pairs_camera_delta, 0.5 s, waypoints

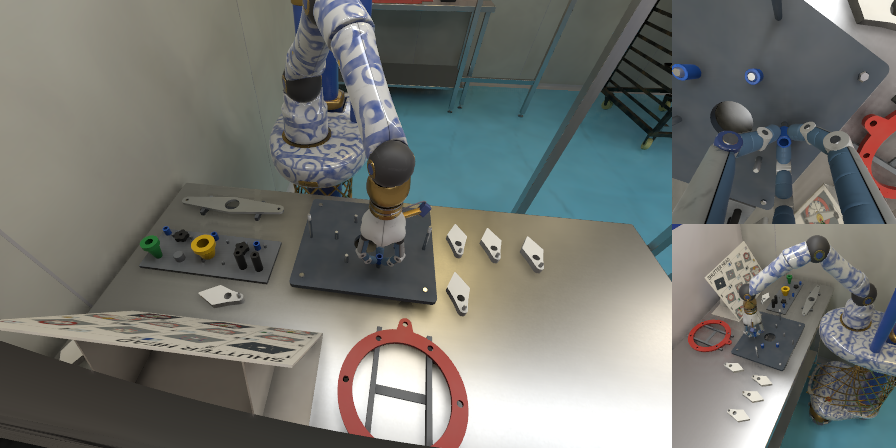R 96 73 677, 3 67 74, -16 74 -66, 10, tips 0 -13 145, 12 6 145, -12 6 145. Base. Camera 620, -1 -68 -73

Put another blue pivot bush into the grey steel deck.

position x=+0 y=+10 z=+10 grip=-10 thumb thumb_x=+0 thumb_y=+9 thumb_z=-4 index index_x=-12 index_y=-6 index_z=-6 middle middle_x=+12 middle_y=-7 middle_z=-7 | base forward=+0 left=+0 turn_left=+0.0
